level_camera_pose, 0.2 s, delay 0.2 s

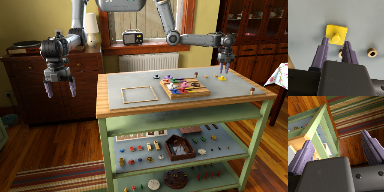R -380 397 806, 0 100 0, -100 0 -7, 94. L 546 470 1285, 0 100 0, -100 0 4, 30. Base. Camera 542, 0 45 89, 100 1 0
R405599452500600500400500493094 L636617571500600500400500504030 B500500500

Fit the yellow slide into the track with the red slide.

L636618571500600500400500504030
